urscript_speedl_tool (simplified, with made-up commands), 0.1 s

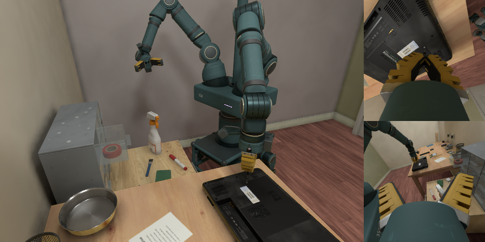R -172 258 1149, 33 7 -94, -94 14 -31, 87. L 191 443 567, 0 100 -1, 42 1 91, 0. Camera 1275, -2 45 89, 100 4 0

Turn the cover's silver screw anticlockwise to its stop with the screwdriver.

right: speedl(in_tool([0.000, 0.000, -0.001, 0.00, 0.00, 0.00]), a=5)
right: rq_move(1)
left: speedl(in_tool([-0.008, 0.004, 0.000, -0.10, 0.03, -1.99]), a=5)
left: rq_move(255)
